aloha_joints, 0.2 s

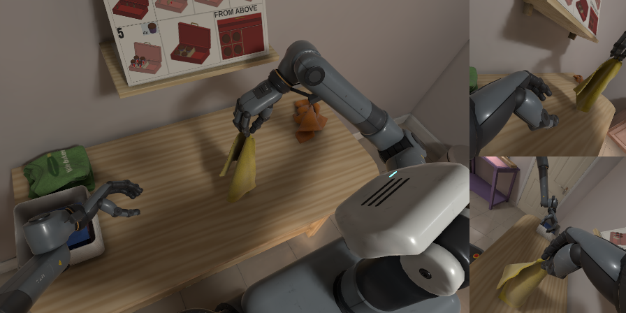R joints 42 55 -18 118 100 -87 -25, 496 -114 1130, -1 6 -100, 8 100 6, 0, tips 17 40 122, 24 57 125, 6 56 124, -13 51 121. L joints 54 86 -96 98 14 42 118, 503 217 973, -30 -81 -50, -94 35 -1, 43, tips 16 -17 124, 26 -77 125, 6 -77 125, -15 -77 121. Torso joints 707. Base. Camera 66 227 1757, 48 -34 -81, -46 -88 10
[0.946, 1.501, -1.682, 1.713, 0.238, 0.739, 2.051, 0.45, 0.016, -0.017, 0.124, 0.026, -0.077, 0.125, 0.006, -0.077, 0.125, -0.015, -0.077, 0.121, 0.734, 0.952, -0.314, 2.060, 1.739, -1.514, -0.434, 0.00, 0.017, 0.040, 0.122, 0.024, 0.057, 0.125, 0.006, 0.056, 0.124, -0.013, 0.051, 0.121, 0.707, 0.000, 0.000, 0.000]

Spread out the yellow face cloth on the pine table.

[0.946, 1.501, -1.682, 1.714, 0.238, 0.740, 2.051, 0.46, 0.017, -0.018, 0.124, 0.026, -0.076, 0.125, 0.006, -0.077, 0.125, -0.015, -0.077, 0.121, 0.805, 0.898, -0.372, 2.057, 1.697, -1.493, -0.364, 0.00, 0.023, 0.073, 0.105, 0.022, 0.036, 0.115, 0.006, 0.047, 0.120, -0.013, 0.051, 0.121, 0.707, 0.000, 0.000, 0.000]
